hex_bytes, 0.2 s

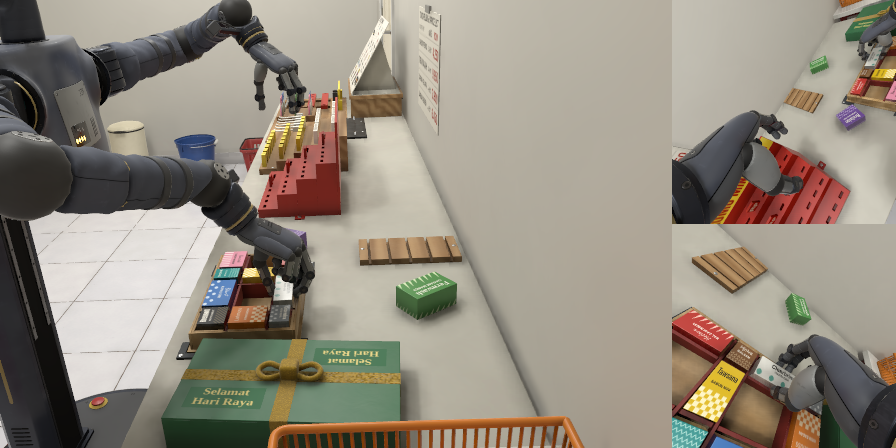R -108 484 897, 0 100 0, 100 0 1, 24, tips 16 26 124, 25 65 126, 5 65 125, -10 43 56, -22 42 51. L -140 264 1328, 0 100 0, -87 0 50, 71, tips 15 -4 124, 24 -90 126, 6 -90 125, -10 -40 66, -21 -40 60. Base. Camera 535, -2 38 92, 100 4 0

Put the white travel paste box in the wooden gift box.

8008027F2800800800E287E26538CC82D8E88548028D686280080080080080080095B7078F4800800800437800800800800800800800800800800800800800800800800800800
